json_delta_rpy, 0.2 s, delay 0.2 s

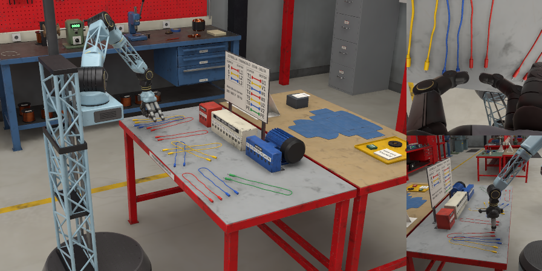R 558 483 80, 1 -8 -100, 14 -99 8, 20, tips 0 -23 158, 30 122 159, 0 20 160, -30 125 157. Camera -655 -2411 1222, 45 81 -38, 87 -49 0

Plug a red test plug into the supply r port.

{"arm": {"position": {"x": 9.4, "y": 1.9, "z": -24.9}, "rotation": {"roll": 0.0, "pitch": 0.0, "yaw": 0.7}}}
